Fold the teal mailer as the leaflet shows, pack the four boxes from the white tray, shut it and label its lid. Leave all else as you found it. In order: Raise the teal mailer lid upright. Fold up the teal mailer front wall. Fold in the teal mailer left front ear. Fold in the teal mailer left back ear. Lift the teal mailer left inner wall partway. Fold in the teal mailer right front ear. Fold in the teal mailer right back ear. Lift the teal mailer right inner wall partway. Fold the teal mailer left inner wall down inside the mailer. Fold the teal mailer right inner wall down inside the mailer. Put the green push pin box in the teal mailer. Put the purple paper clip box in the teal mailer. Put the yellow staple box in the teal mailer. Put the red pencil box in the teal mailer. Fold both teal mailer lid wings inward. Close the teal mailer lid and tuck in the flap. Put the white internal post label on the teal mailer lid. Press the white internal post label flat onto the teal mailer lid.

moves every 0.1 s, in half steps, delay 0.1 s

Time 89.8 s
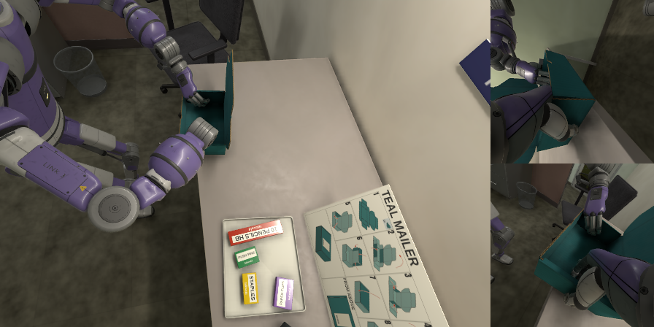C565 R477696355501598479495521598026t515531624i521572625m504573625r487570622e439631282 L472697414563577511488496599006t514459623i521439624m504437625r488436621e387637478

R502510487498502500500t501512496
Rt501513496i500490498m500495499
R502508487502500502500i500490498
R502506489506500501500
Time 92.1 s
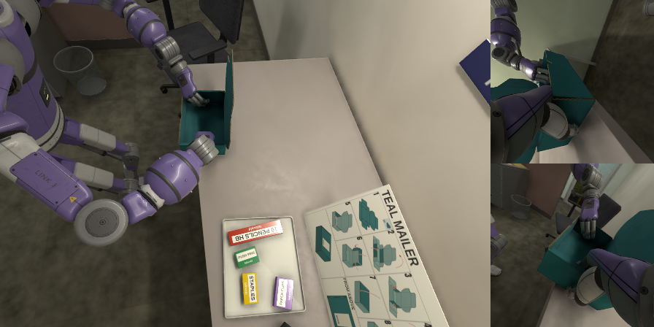C565 R477696352501600495495505600004t515544621i521563624m504563624r487563621e434633275 L472697414563577511489496599006t515459624i521439624m504438625r488436621e386637478

R493514505496502462500t501508498m500497499e479496476
R493516504498500462500t501508497i500492497m501498499r500499500
R492516502500500461500t502508498i500494498m501500500
R490516500502500461500t502507498r500501501
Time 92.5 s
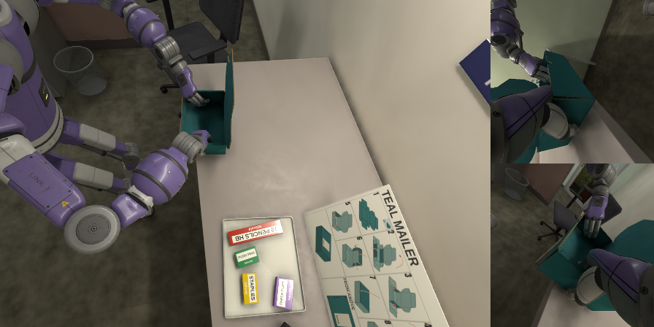C565 R477697353528596493498508600006t514541623i521560624m504562623r488562620e429632270 L472697414563577511488496599006t515460624i521440624m504438625r488436621e387637478

R492514500503500463500i500496499r500500501
R492514500501498463500t503509497i500495499
R492514500501498465500r500499500
R494514499500500469500i500496499r500498499
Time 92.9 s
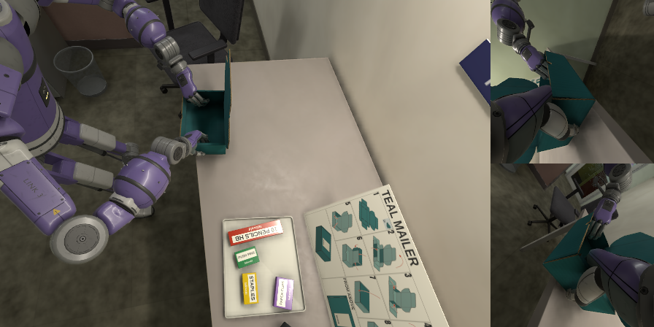C565 R476697353553585495499506600006t514540623i521559624m505562624r488562621e421636266 L472697414563577511488496599006t515460624i521440624m504438625r488436621e387637478

R496514499500500478500
R496514499499500484500r500499500
hold
hold
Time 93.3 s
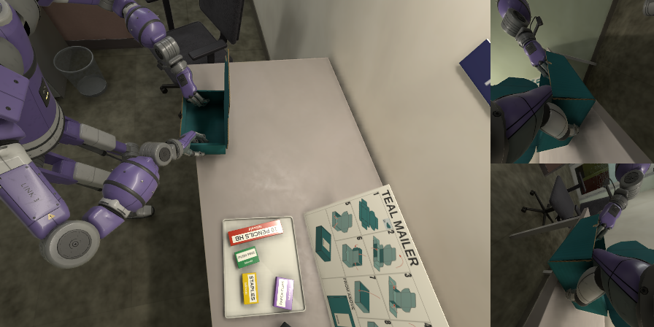C565 R476697353565576496500505600007t514539623i521559624m505562624r488561621e417640266 L472697414563577511488496599006t515460624i520440624m504438625r488436621e386637478

hold
R500506500500498498500t504514495i500495499m499498500r500499500 L493506504502496500500t502485494i500507498m500503499
R500500500500494498500t504515495 L486500503502492500500t503482493i500509497r500501500
R504498501500486498500r500498499 L476500501502486500500
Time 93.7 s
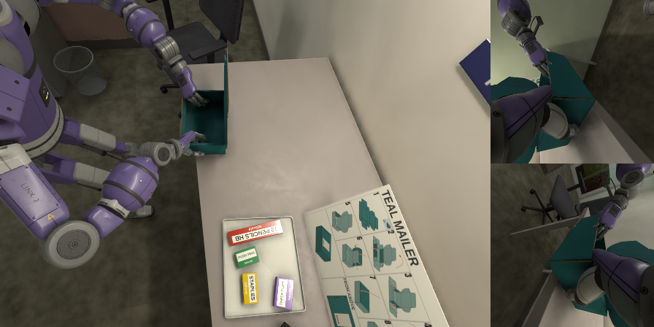C565 R476697353565576497499505600006t514540623i521559624m504561624r488561621e417639265 L471697414562577512487495599005t515459624i520439624m504438625r488437621e385638478

R509498502500482498500i500493498m500498499 L471500500502484498500m500503499
R508500500500486498500t503515495m501497499 L480500500502488498500r500501500
hold
R500502500i499492498m500497499
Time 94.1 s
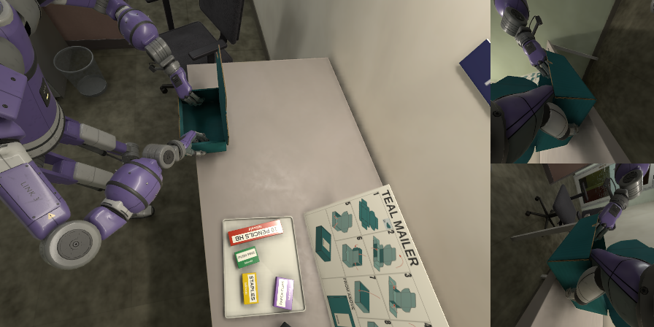C565 R477696354565576503489505599005t515541624i521560624m504561624r488561621e420635265 L466696414562577518478495597005t515458624i521439624m504438625r487437621e380641478

Rt503515494
Ri499491497
hold
L498502500
R500504498
hold
Rt504515494m500496498
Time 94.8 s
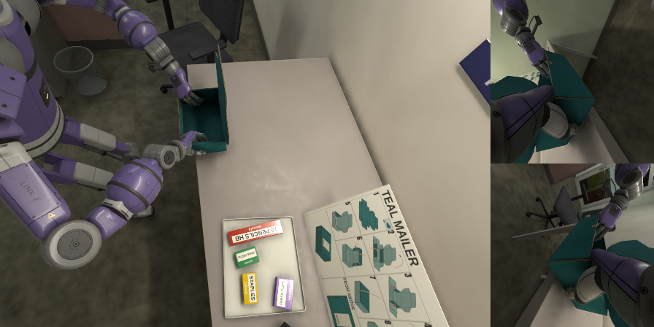C565 R477697354565576503489505599005t515541624i521560625m504561624r488561621e420636265 L466697414562576518478495597005t515458624i521439624m504438625r487437621e380641478

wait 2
B500499501
Li500511496r500501500 B501496502
B502492503
B504487504
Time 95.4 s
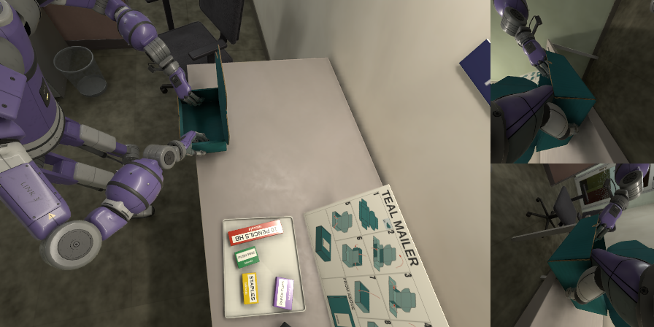C565 R477697353565576503489506599005t515541624i521560625m504561624r488561621e420636264 L466697414562576519477495597005t515458624i521439624m504438625r487437621e380641477

B505483505
B506479507
B507475509
B509472510
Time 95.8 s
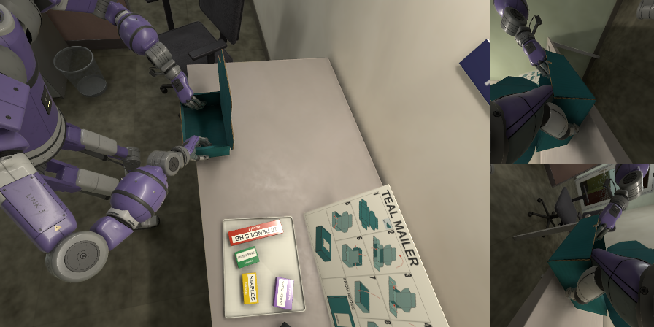C565 R481697347565576504487506599005t515541624i521560625m504561624r488561621e427636257 L469697408561577520475495597005t515458624i521439624m504438625r487437621e381641469

B510470511
B511466512
B511464512
B511463513
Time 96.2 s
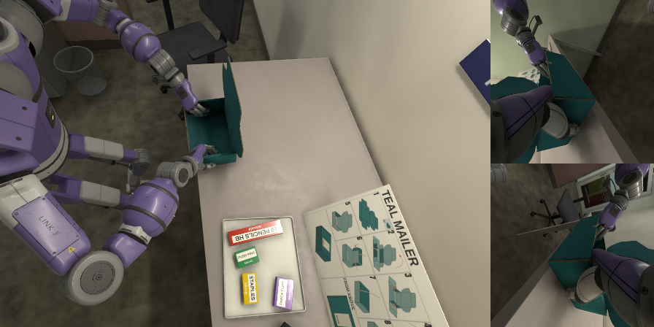C565 R488697340565576506484506599005t515541624i521560625m504561624r488561621e434636249 L474697400561577521473495596005t515458624i521439624m504438625r487437621e384641460

B512462513
B512461514
B512460514
B512461514
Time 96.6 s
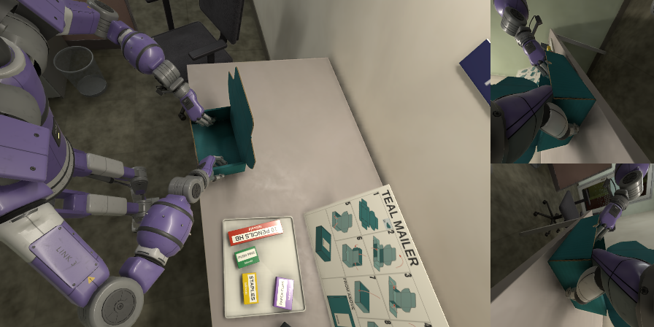C565 R497697328564576509480505598005t515541624i521560624m504561624r488561621e450635234 L481697388559577524468495595005t515458624i521439624m504438625r487437621e389641442

B512462513
B511463513
B511465512
Ri500492498m501495498 B510467512
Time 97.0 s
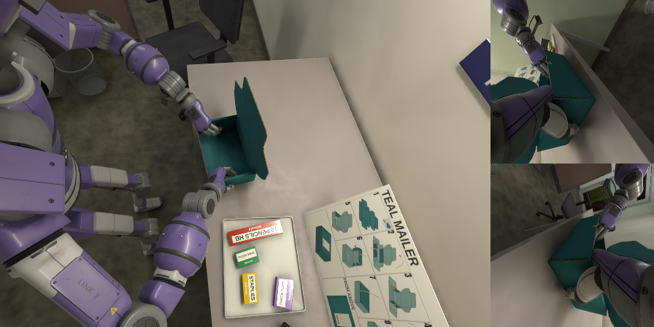C565 R506697319564576512476505597005t515541624i521560624m504561624r488561621e462635223 L487697378558577526465495593005t515458624i521439624m504438625r487437621e393641429

B509469511
B508473510
B507477508
B506480507
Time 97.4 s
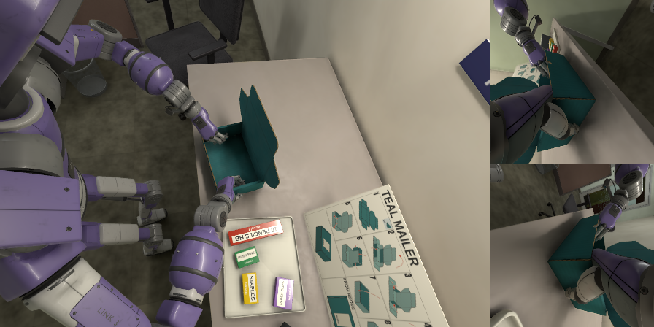C565 R512697313563576513473505596005t515541624i522560625m505561624r488561621e469635217 L492697371557577528462494592005t515458624i522439624m504438625r487437621e396641421

B505484505
B504488504
Lt501483493m500502500 B502493503
hold
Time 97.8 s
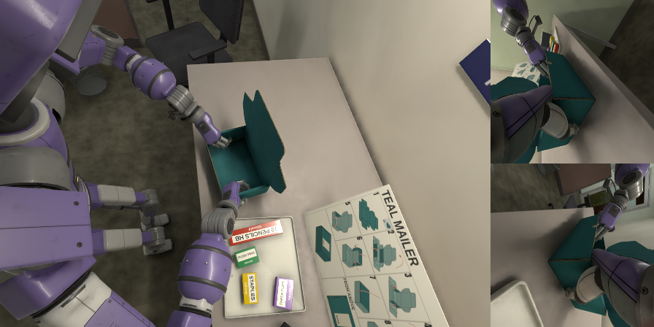C565 R516697309563576514472505596005t515541624i522560625m505561624r488561621e476635212 L495697367557577529461494592005t515458624i522439624m504438625r487437621e398641415

hold
hold
hold
hold
R502500502496498514500t502508498i499496499m500498499r500499499 L504500498492502512500t500491497i499506498m500501499
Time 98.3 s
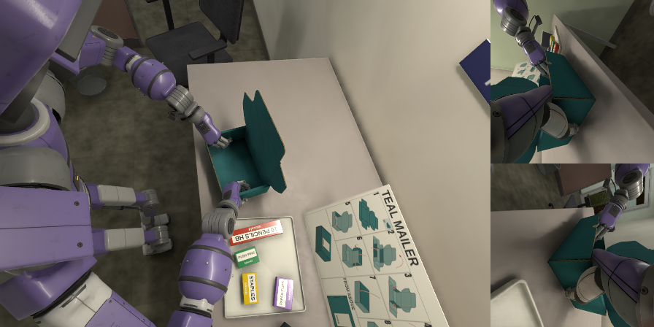C565 R516697310563576514472505596005t515541624i522560625m505561624r488561621e476635212 L495697368557577529461495592005t515458624i522439624m504438625r487437621e398641415

R504498506495496528500t500499500i500499500m500499500r500499500 L508498498486504524500t500499500i500500501m500500501r500500501
R506498508495496534500i500501500m500501500r500501500 L512496498483504530500t500501500i500499500m500499500r500499500
R504498508495496536500t500500499i500502500m500502500r500503500 L510496496483506530500t500501500i500498500m500498500r500498500
R502498508495496536500t501500499i500503500m500504500r500504500 L510498494483506530500t500501499i500497499m500497499r500497500
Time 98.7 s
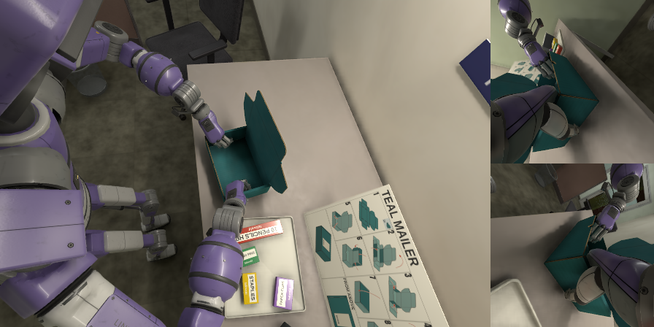C565 R516697310547587512469503595009t514537625i521560625m505561624r488561621e484629216 L496697367543588520463497593009t515462625i521438624m504437625r487437622e407636417

R502496510495496534500t501500499i500504500m500504500r500504500 L510498494483504528500t501500499i500497500m500496500r500496500
R502498508496498522500t501490499i500509500m500509501r500508501 L508498494488502518500t501511499i500490501m500492500r500491500
Rt501483499i500514500m500514501r500512501 Lt501517498i500485501m500488500r500489500
Rt501476498i500517500m500516501r500515501 Lt501518498i500489501m500492500
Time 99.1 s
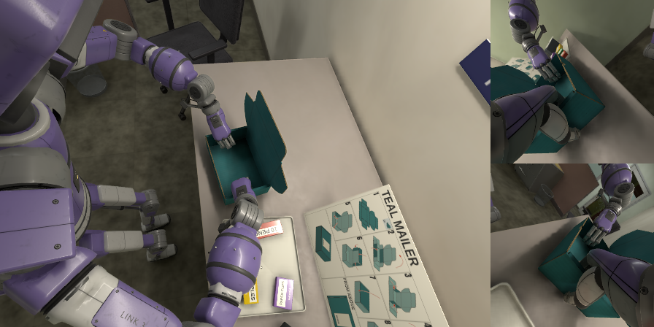C565 R516696312530595510467500594020t515531624i521566625m505567624r488567621e487627220 L497697366530595511466500594021t515468625i521433624m504432625r487431622e412635416

Rt500480500i500518500m500518501r500517500 Lt500508500i500496500m500498500r500497500
Rt500484500i500517500m499519500r500518500 Lt500501501i500501500r500501500
Rt500486501i500514501m499519500r500517499 Lt500497501i500503500
Rt500488501i500512500m500513500r500512500
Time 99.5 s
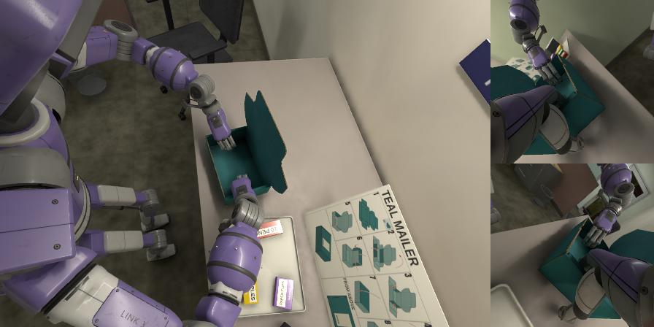C565 R516697312529595510467500594073t515504624i521591625m504593625r488591622e487627220 L497697366529595510466500594043t515482624i521424625m504425625r487425622e412635416

Ri500506500m500505500r500506500
R500498500t500498500i500501500m500499500 L500498500
R500470500m500497500 L500470500
R500434502m500498500 L500432500
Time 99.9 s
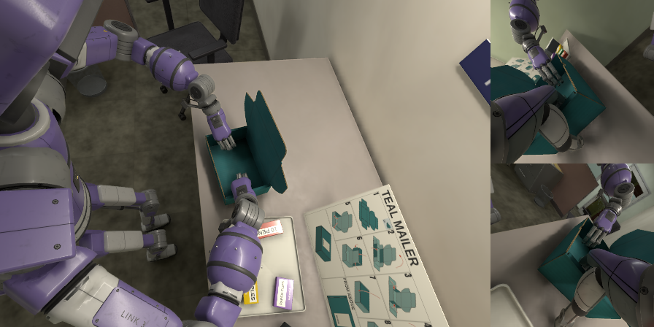C565 R516696312529595510467500594090t515495625i521599626m504601625r487600622e487626219 L496696366529595510466500594040t516481624i521426625m504426625r487425622e412634416

R498412498500504500500 L500408502498496502500
R496410492500508502500 L498406504496492504500
R498430480502518504500 L496422508492482506500
R497456466504530508500 L494442516490470508500
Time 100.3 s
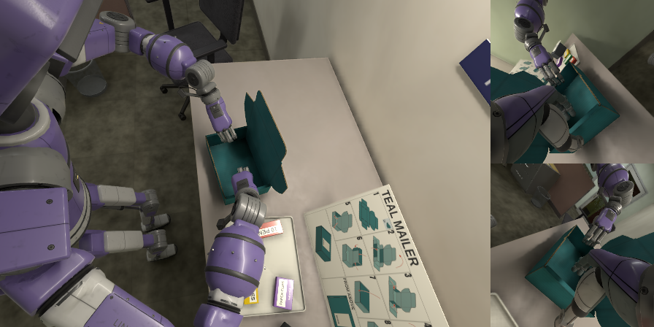C565 R515678311529595509471500596089t515495624i521599626m504599625r487600622e487619214 L496677366528596510463501593040t516481624i521426625m504426625r487425622e411628420

R495478458504538508500 L492458520488464510500
R495486456504538508500 L490466520486464510500
R497492458504538508500 L490472522486464510500
R497494458504538508500 L490472522486464510500
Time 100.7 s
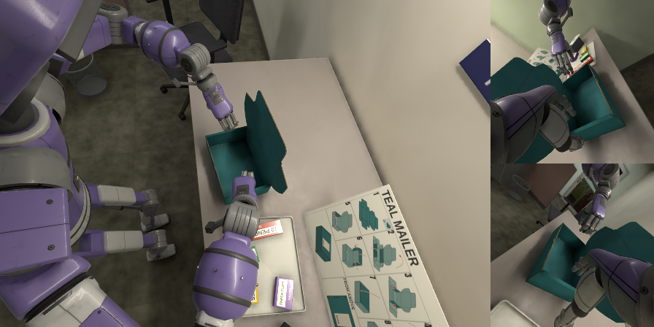C565 R515673302526597505497496600089t515495624i521599626m504599625r487600622e480616205 L494669370518598507440506580040t516481624i521426625m504426625r487425622e407624422

R497500458504538508500 L490472520486464510500e480478510
R501502458502538508500 L490470520486462510500e482476510
R501506460502536508500 L490472522488464510500
R503510460504538508500 L488472522486464512500
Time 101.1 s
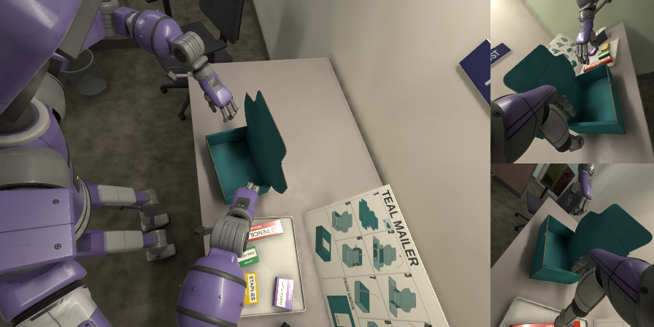C565 R514673293521598501524494597089t515495624i521599626m504599625r487600622e474613199 L492663374510600501421507560040t516481624i521426625m504426625r487425622e403620424

R503512460504538508500 L490470522486464510500
R505514460504538508500 L490472522486464510500
R505516460502538508500 L490472522486464510500
R507516460502538508500 L490472522488464510500
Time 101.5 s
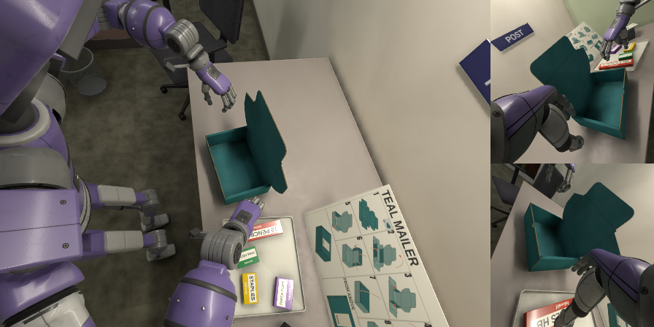C565 R515676285516599499547493588089t515495624i521599626m504599625r487600622e471612196 L489658378504600494409506540040t516481624i521426625m504426625r487425622e400617425

R505518460504538508500 L488472522488464510500
R505520460504540508500 L488472522486464510500
R505518460504540508500 L492480514490474508500
R507518462504538506500
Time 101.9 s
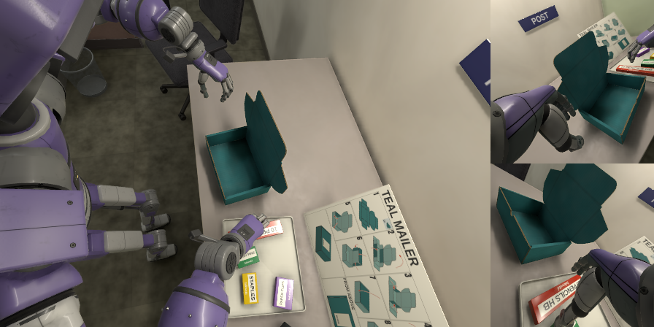C565 R516680276509600498573495568089t515495624i521599626m504599625r487600622e466610193 L487651383499599483401501512040t516481624i521426625m504426625r487425622e396613426

R507520460502538506500
R507520462502538508500
R507518460504538508500
R505518462504536508500
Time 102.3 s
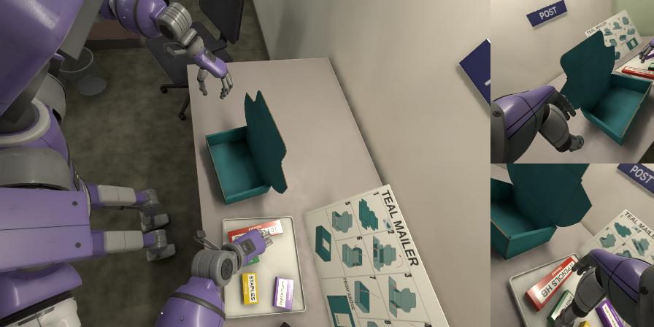C565 R517683268504600499587497548089t515495624i521599626m504599625r487600622e465610192 L487651383498598483400500510040t516481624i521426625m504426625r487425622e396613426

R504512474502524504500
R502504490500510502500
hold
R500500500
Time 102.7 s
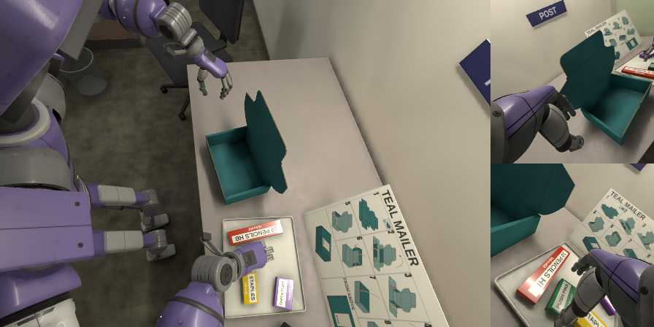C565 R517686263500600500595500532089t515495624i521599626m504599625r487600622e464609191 L487651383498598483400500510040t516481624i521426625m504426625r487425622e396613426

R500502500t500501500m500499500r500499500
R500520502t500507500i500494500m500493500r500493500
R500542504500498500500t500512500i500489500m500488500r500489500e510516508
R500552502t500511500i500490500m500488500r500489500
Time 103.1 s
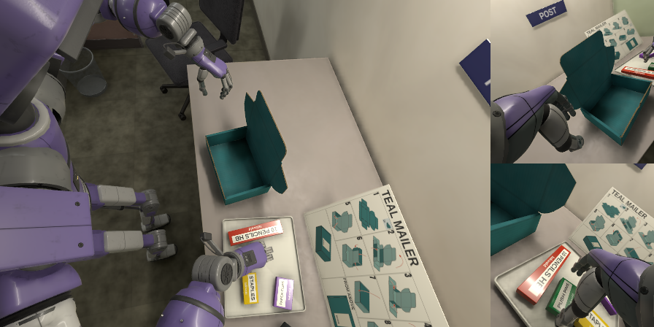C565 R517690263500600500595500532075t515502625i521592626m504592625r488593622e465611192 L487651383498598483400500510040t516481624i521426625m504426625r487425622e396613426

R502544500t500509500i500491500m500495500r500491500
R500530500t500504500i500499500
R498514500t500507500i499499500m500499500
Rt500509500i499498500r500499500
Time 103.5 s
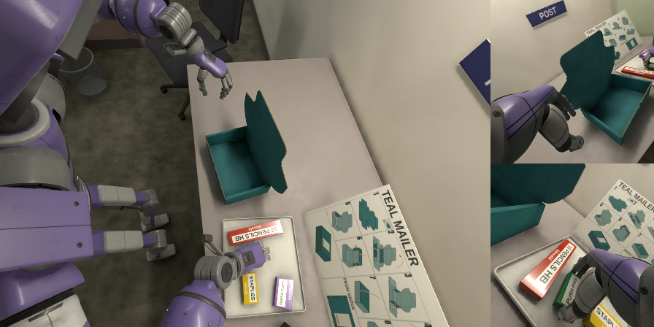C565 R518696263500600500594500533066t515506624i521587626m504587625r487586622e466614194 L487651383498598483400500510040t516481624i521426625m504426625r487425622e396613426

Rt500511500i500495500m500497500
Rt501512500i500494500m500496500
Rt501513500i500493500m500495500r500498500
Rt501514499i500492500m500495499
Rt501515499m500495499
Rt501517499i500491500m500494499r500497500
Rt501518498
R500502500
R500476500
R500444500
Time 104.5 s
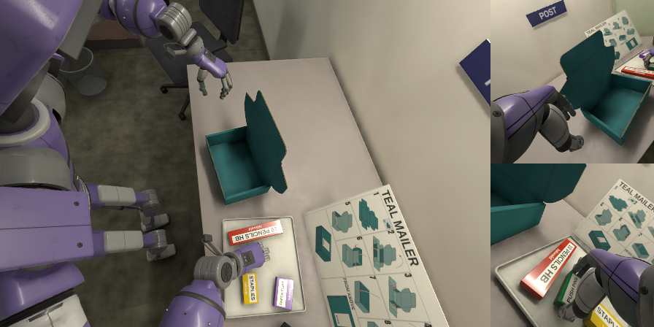C565 R518696263500600500594500533062t515509624i521586626m504586625r487585622e466614194 L487651383498598483400500510040t516481624i521426625m504426625r487425622e396613426

R498422516
R495422538
R491436568
R490452590
